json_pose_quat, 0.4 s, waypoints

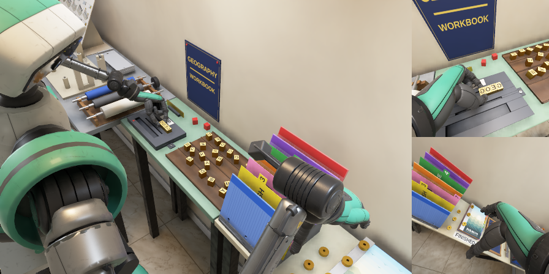R 380 -459 1093, 0 0 -100, 100 0 0, 96, tips 15 -12 123, 21 106 124, 4 106 125, -13 107 122, -28 104 102. L 457 283 836, 2 -50 -87, -100 -3 0, 7, tips 16 -31 124, 15 -61 125, 7 -45 63, -10 -43 56, -22 -41 51. Base. Camera 24 -621 1585, 44 63 -64, 82 -58 0
{"right": {"position": [0.380, -0.459, 1.093], "rotation": [0.000, -0.707, -0.707, 0.000], "gripper": 0.096, "thumb": [0.015, -0.012, 0.123], "index": [0.021, 0.106, 0.124], "middle": [0.004, 0.106, 0.125], "ring": [-0.013, 0.107, 0.122], "little": [-0.028, 0.104, 0.102]}, "left": {"position": [0.457, 0.283, 0.836], "rotation": [0.179, 0.695, -0.671, 0.185], "gripper": 0.007, "thumb": [0.016, -0.031, 0.124], "index": [0.015, -0.061, 0.125], "middle": [0.007, -0.045, 0.063], "ring": [-0.010, -0.043, 0.056], "little": [-0.022, -0.041, 0.051]}, "base": [0.000, 0.000, 0.000]}

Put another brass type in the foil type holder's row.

{"left": {"position": [0.457, 0.282, 0.834], "gripper": 0.011, "thumb": [0.016, -0.028, 0.124], "index": [0.015, -0.065, 0.126], "ring": [-0.010, -0.044, 0.055]}}
